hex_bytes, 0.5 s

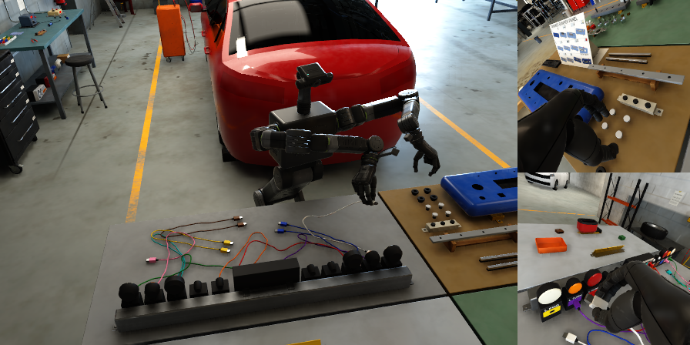R 397 938 1213, 16 90 -40, -67 -20 -72, 12, tips 15 30 124, 23 58 125, 6 57 125, -10 43 56, -22 42 51. L 691 971 1458, -6 99 -12, -89 0 45, 44, tips 15 -17 125, 23 -76 126, 7 -76 125, -10 -40 66, -21 -39 59. Base. Camera 1191, -2 55 84, 100 3 0

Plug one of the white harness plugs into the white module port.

60FC044A06DB8D79C3FE97F179C83380E82B81580682881B8008008008008008008008057FD800800800898800800800800800800800800800800800800800800800800800800
